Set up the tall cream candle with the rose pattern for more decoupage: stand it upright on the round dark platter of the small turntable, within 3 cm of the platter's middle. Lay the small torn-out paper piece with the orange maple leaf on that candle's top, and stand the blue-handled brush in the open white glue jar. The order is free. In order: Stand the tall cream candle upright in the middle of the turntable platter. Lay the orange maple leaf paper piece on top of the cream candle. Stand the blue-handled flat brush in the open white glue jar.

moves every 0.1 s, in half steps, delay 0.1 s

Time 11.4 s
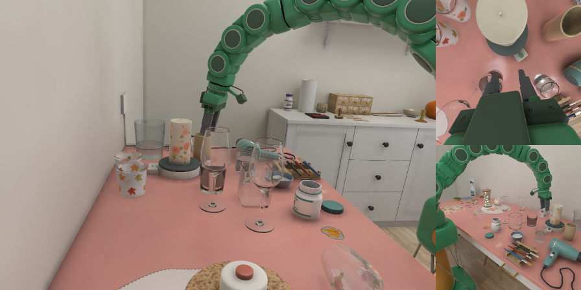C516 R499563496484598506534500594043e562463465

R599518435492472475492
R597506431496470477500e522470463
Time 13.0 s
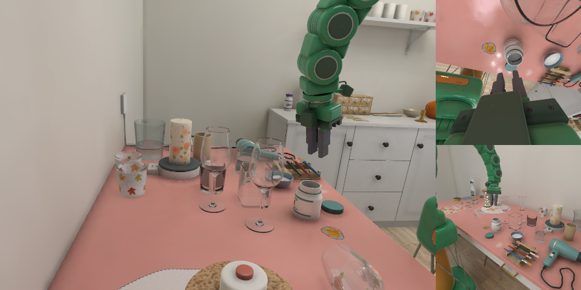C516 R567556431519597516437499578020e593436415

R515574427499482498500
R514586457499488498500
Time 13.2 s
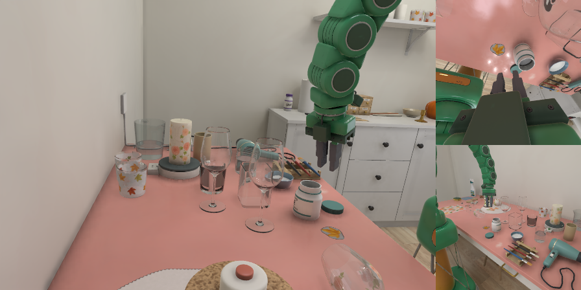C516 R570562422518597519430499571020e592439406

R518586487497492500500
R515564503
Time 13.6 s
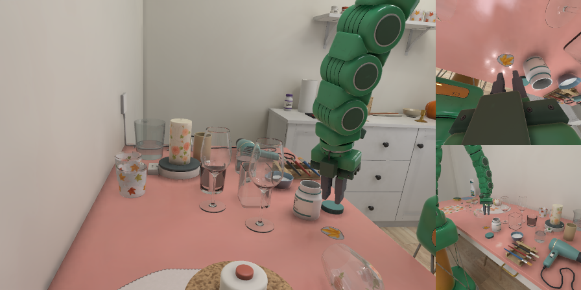C516 R574579417517597519426500567020e584451401

hold
R500500500
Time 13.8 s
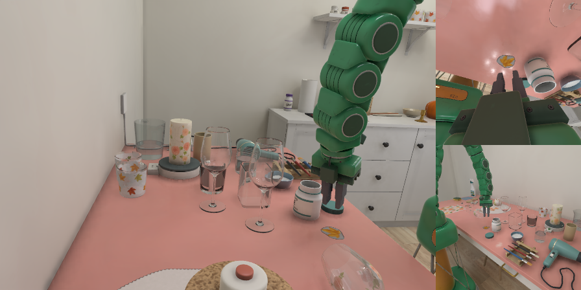C516 R574581417518597519426500567020e583453401

hold
hold
R504508502
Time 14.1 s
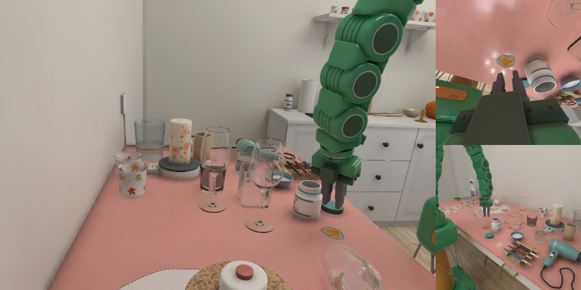C516 R574582417517597519426500567020e583453401

R508520504
R516536510
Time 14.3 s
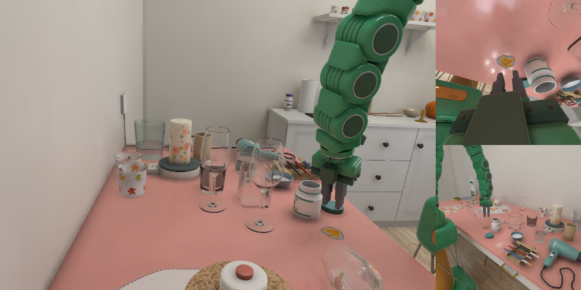C516 R575582417517597519426500567020e582453401

R521550516
R520560517
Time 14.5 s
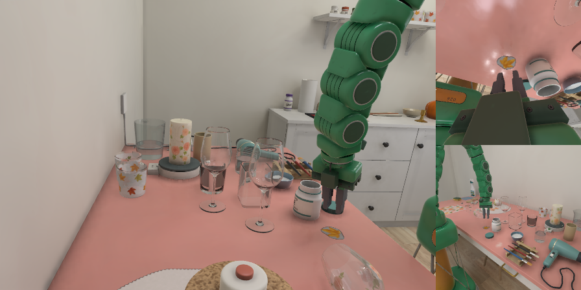C516 R576586418518597519426500567020e580456401

R517560514
R513548510
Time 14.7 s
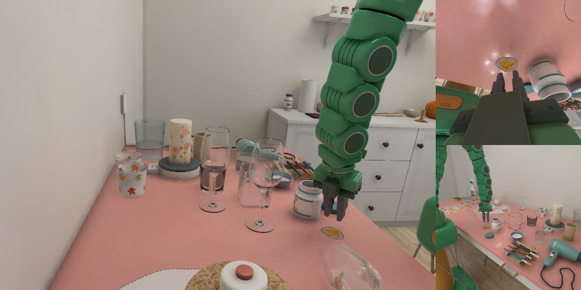C516 R578593420518597519426500567020e577462401

R508532506
R503520503
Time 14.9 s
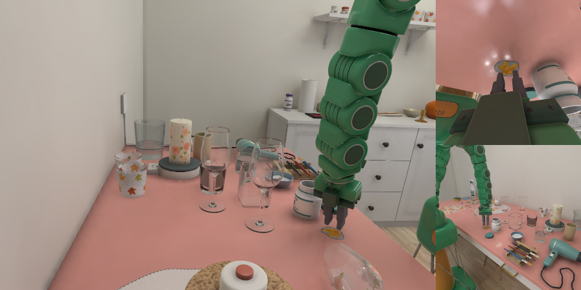C516 R580598421518597519426500567020e574467401

R501516502
hold
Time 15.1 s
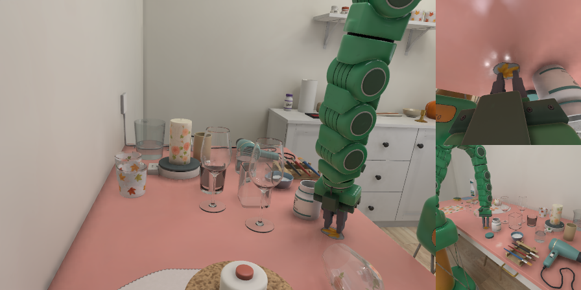C516 R580601422518597519426500567020e572469401

hold
hold
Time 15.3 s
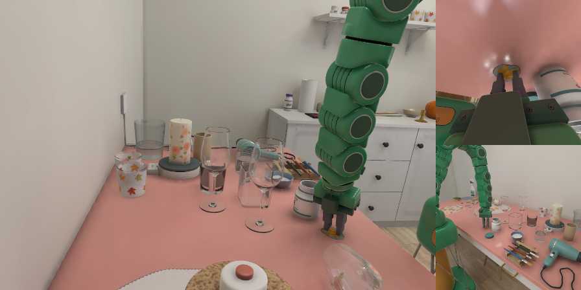C516 R580602422517597519426500567020e572471401

hold
R500504500
R500508500
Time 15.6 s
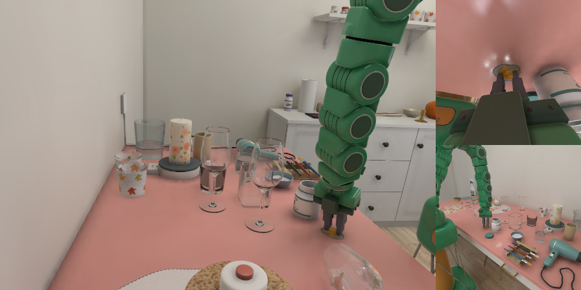C516 R580602422517597519426500567020e572470401

hold
hold
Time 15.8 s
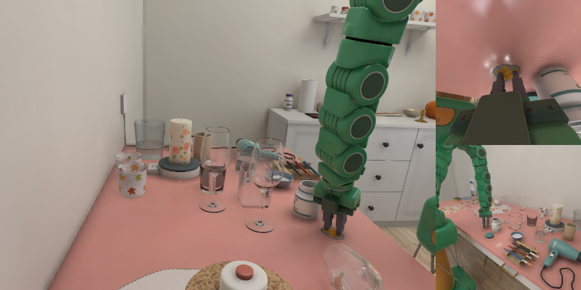C516 R580602422517597519426500567020e571471400

hold
hold
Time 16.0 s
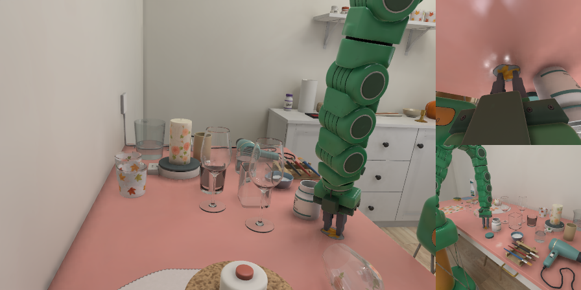C516 R580602422517597519426500567020e572471400

R503508500
hold
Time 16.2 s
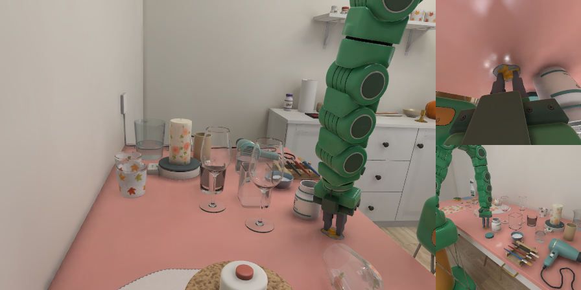C516 R580602422517597519426500567020e572471401

R500502500
R500502500500500500500
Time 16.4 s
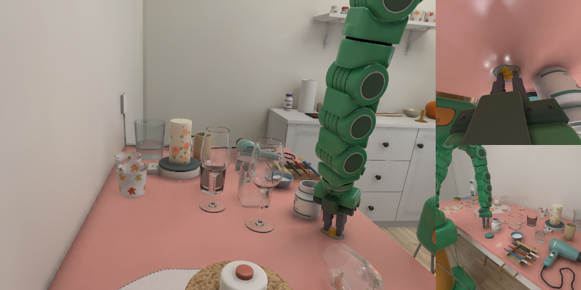C516 R580602422517597519426500567020e572470401

hold
hold
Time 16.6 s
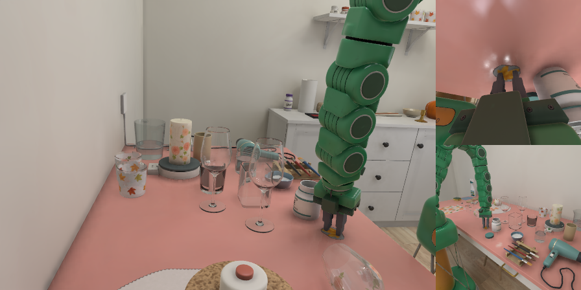C516 R580602422517597519426500567020e572471401

hold
R500502500500500500480
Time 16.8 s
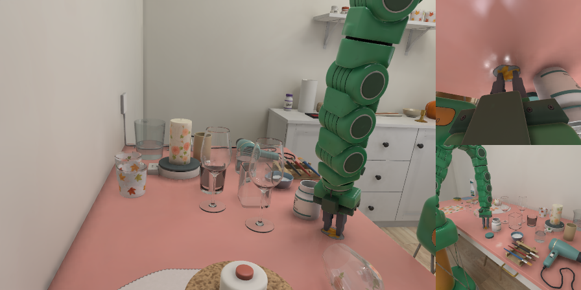C516 R580602421517597519426500567020e572471401

R500504500
hold
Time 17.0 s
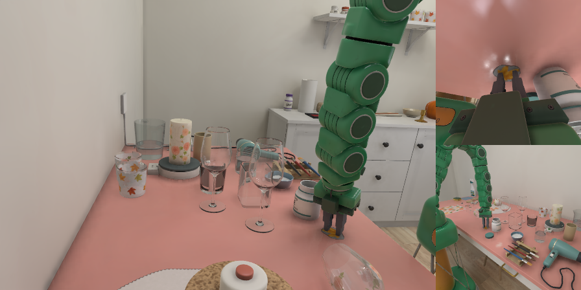C516 R580602421517597519426500567012e572471401

R501500502
R501498502
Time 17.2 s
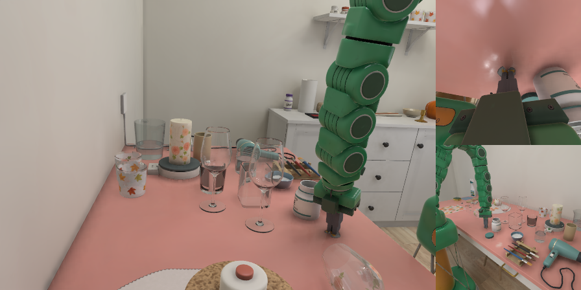C516 R580602421517597519426500567002e572471401

R500494500
R499486498
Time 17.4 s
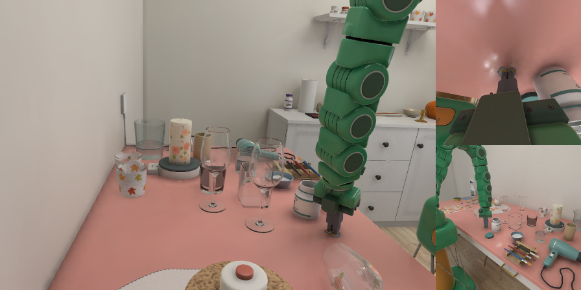C516 R580602422517597519426500567002e572470401

R496476495
R489456491
